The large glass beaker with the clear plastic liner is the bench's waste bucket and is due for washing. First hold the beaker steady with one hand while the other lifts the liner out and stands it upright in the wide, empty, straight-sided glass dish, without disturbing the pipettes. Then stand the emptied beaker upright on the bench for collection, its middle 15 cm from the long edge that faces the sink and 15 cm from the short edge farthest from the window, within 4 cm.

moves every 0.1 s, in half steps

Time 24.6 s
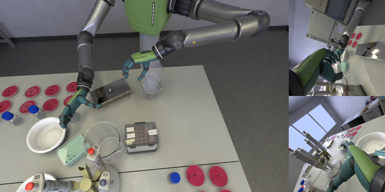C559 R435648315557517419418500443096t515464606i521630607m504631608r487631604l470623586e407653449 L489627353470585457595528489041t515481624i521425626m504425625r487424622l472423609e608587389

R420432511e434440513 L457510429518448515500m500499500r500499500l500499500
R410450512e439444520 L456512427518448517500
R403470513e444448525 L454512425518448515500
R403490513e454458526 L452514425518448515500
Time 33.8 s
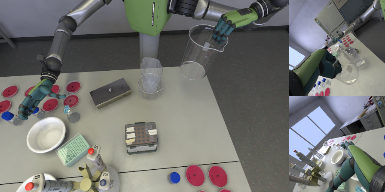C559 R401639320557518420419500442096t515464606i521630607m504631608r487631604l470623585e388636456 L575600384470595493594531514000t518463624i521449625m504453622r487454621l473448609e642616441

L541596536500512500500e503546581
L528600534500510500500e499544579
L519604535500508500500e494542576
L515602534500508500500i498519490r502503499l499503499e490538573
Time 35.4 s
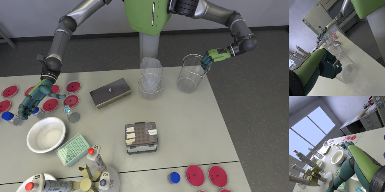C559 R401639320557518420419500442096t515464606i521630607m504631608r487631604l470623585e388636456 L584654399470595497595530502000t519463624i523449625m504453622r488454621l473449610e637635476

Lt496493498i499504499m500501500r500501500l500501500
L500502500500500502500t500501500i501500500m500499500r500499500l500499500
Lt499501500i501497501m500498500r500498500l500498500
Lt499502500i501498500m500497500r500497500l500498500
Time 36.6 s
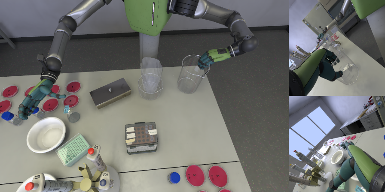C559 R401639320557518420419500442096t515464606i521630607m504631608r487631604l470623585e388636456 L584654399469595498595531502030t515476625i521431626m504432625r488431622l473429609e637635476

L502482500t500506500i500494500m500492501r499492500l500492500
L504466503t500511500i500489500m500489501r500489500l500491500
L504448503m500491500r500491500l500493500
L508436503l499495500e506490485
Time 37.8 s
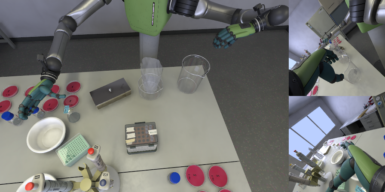C559 R401639320557518420419500442096t515464606i521630607m504631608r487631604l470623585e388636456 L595623404470595498595530502052t515487625i521420626m504420625r487419622l473417609e640629471

hold
hold
hold
hold
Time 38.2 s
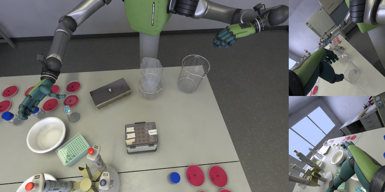C559 R401639320557518420418500442096t515464606i521630607m504631608r487631604l470623585e388636456 L595623404470595498595530502052t515487625i521420626m504420625r487419622l473417609e640629471

hold
hold
hold
hold
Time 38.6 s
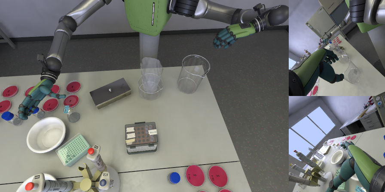C559 R401639320557518420419500442096t515464606i521630607m504631608r487631604l470623585e388636456 L595623403470595498595530502052t515487625i521420626m504420625r487419622l473417609e640629471

done
